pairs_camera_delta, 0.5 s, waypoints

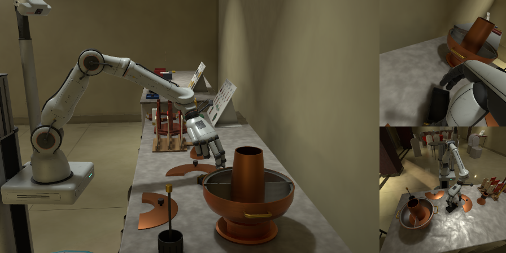R 103 140 1624, 22 91 36, 38 26 -89, 100, tips 22 5 177, 34 127 178, 9 127 178, -14 57 94, -30 55 85. Base. Camera 688, -1 -96 -27

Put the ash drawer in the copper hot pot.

position x=-13 y=+11 z=+5 rotation rx=+1.6 ry=+33.5 rz=-1.7 grip=-1 thumb thumb_x=+0 thumb_y=+0 thumb_z=+0 index index_x=+0 index_y=+0 index_z=+0 ring ring_x=+0 ring_y=+0 ring_z=+0 little little_x=+0 little_y=+0 little_z=+0 | base forward=+0 left=+0 turn_left=+0.0
